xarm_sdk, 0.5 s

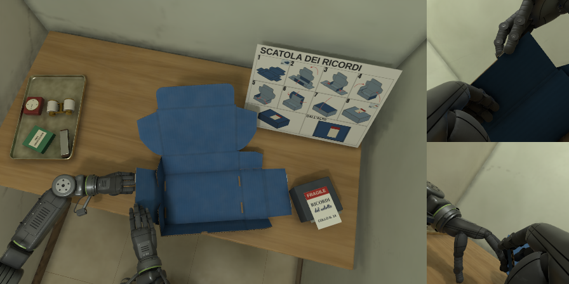R 487 20 887, 49 47 -73, 69 30 66, 81, tips 13 -11 103, 18 89 104, 2 101 101, -10 90 102, -24 88 86. L 586 68 851, 23 -67 -70, -23 66 -71, 72, tips 12 4 104, 17 -83 105, 2 -78 106, -11 -83 103, -23 -82 89. Base. Camera 495 -219 1769, 32 10 -94, 27 -96 -1
right.set_servo_cartesian([487.0, 20.2, 886.5, 138.1, -10.5, 122.5])
right.set_gripper_position(850)
right.move_thumb(12.5, -10.7, 103.1)
right.move_index(18.1, 89.1, 104.3)
right.move_middle(2.4, 101.4, 101.3)
right.move_ring(-10.4, 90.2, 102.2)
right.move_little(-23.9, 87.9, 85.8)
left.set_servo_cartesian([585.6, 67.6, 850.9, -134.7, -0.4, -161.0])
left.set_gripper_position(763)
left.move_thumb(12.1, 4.3, 104.2)
left.move_index(17.2, -83.4, 104.8)
left.move_middle(1.8, -77.9, 105.8)
left.move_ring(-10.7, -83.3, 102.6)
left.move_little(-23.1, -82.0, 88.9)
base.move(0.0, 0.0, 0.0)

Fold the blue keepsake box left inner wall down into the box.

right.set_servo_cartesian([492.4, 23.8, 873.2, 139.2, -10.6, 122.5])
right.set_gripper_position(835)
right.move_thumb(12.3, -10.4, 103.3)
right.move_index(17.9, 89.5, 104.4)
right.move_middle(4.7, 76.3, 106.9)
right.move_ring(-10.3, 89.5, 102.2)
right.move_little(-23.8, 88.1, 85.9)
left.set_servo_cartesian([585.5, 64.6, 852.5, -134.9, -0.1, -161.4])
left.set_gripper_position(820)
left.move_thumb(12.1, 4.3, 104.3)
left.move_index(17.1, -83.6, 104.8)
left.move_middle(4.9, -88.9, 104.1)
left.move_ring(-10.6, -82.8, 102.4)
left.move_little(-23.3, -83.2, 88.3)
